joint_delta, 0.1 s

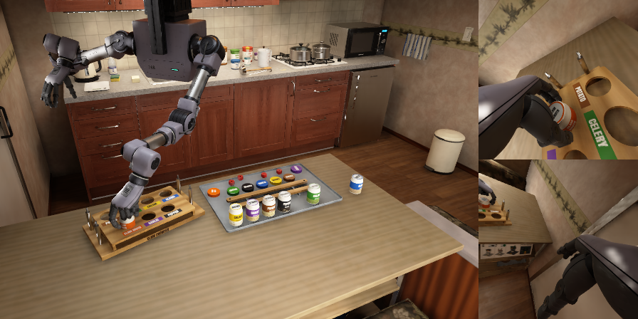R joints 20 67 133 -118 92 -141, 394 -304 1190, 0 0 -100, 100 0 0, 96, tips 15 -12 123, 26 105 124, 5 106 125, -16 106 122, -40 102 103. L joints 39 -6 57 7 -61 -19, 686 182 917, -1 0 -100, -94 34 1, 60, tips 15 -9 125, 24 -84 126, 5 -84 126, -11 -40 66, -27 -38 59. Torso joints 788. Base. Camera 1441 883 1673, -82 -31 -48, -36 93 1

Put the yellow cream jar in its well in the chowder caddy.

L500500510499491502500t500500500i500500500m500500500r500500500l500500500 B500500500
